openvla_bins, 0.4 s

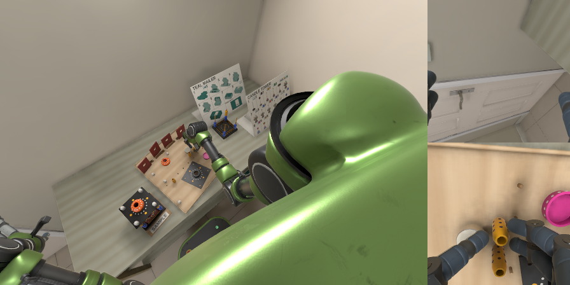R -127 33 983, 5 57 82, 86 39 -32, 20, tips 0 -19 145, 12 18 147, -12 18 146. L -642 292 525, -79 -7 61, 42 65 63, 126, tips 0 75 145, 12 -74 147, -12 -74 147. Base. Head -40 57. Camera 901, 0 -54 -84

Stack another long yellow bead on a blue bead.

128 128 128 128 128 128 14 128 132 128 128 124 128 128 125 128 128 128 128 128 128 128 255 128 128 128 128 128 128 128 128 128 128 128 128 128 128
